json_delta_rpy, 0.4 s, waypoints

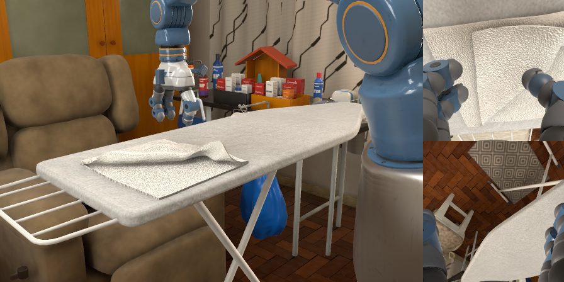R 439 3 1092, 0 0 -100, 0 100 0, 115, tips 0 -72 116, 15 70 117, -15 70 117. L 438 484 976, -2 -2 -100, -74 -67 3, 58, tips 0 41 116, 16 -40 117, -16 -39 117. Camera -496 401 1179, 96 0 -28, 0 -100 -1

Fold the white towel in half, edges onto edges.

{"right": {"position": {"x": -0.1, "y": 0.3, "z": 0.1}}, "left": {"position": {"x": 2.9, "y": -0.7, "z": -59.7}, "rotation": {"roll": 0.6, "pitch": -0.5, "yaw": -1.1}, "grip": 0.51, "thumb": {"thumb_x": 0.0, "thumb_y": 0.8, "thumb_z": -0.3}, "index": {"index_x": 0.0, "index_y": -0.1, "index_z": -0.1}, "middle": {"middle_x": 0.0, "middle_y": -0.1, "middle_z": -0.1}}}
